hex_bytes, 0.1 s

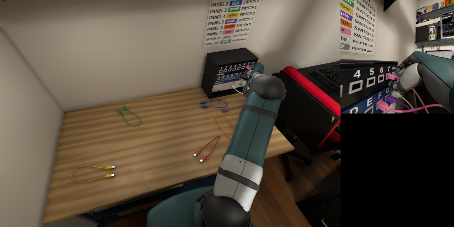R 475 540 828, 2 48 88, 72 -62 32, 18, tips 15 26 124, 14 75 126, 7 44 74. Base. Head -15 49. Camera 1562, 0 75 66, 100 0 0

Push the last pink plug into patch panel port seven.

8057F57F474B7D56FCD688008008007FE7F3802800800800800800800800800
